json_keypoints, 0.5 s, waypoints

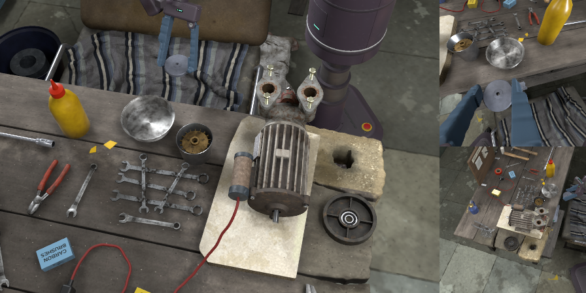R 722 144 540, 47 46 -76, 76 -64 8, 77. Camera 856 1113 1656, -14 -49 -86, -94 35 -4
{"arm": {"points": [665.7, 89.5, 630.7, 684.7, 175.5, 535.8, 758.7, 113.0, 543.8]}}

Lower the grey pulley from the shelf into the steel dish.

{"arm": {"points": [761.1, 162.9, 635.7, 790.4, 244.6, 542.6, 851.9, 187.0, 549.9]}}
